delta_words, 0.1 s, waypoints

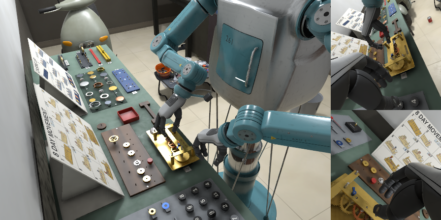R -11 612 714, -4 100 -3, -86 -5 -50, 24, tips 15 28 124, 23 67 125, 6 67 125. L 109 580 545, 0 100 0, 75 0 -67, 30, tips 15 -24 124, 24 -69 125, 6 -69 126. Base. Camera 717, -2 59 81, 100 4 0

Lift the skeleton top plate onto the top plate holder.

R right 15 down 6 near 2 cw 3 open 1t500500500i500501500m500500500 L down 1 tipaway 0 open 1t500500500i500501500 B499500500
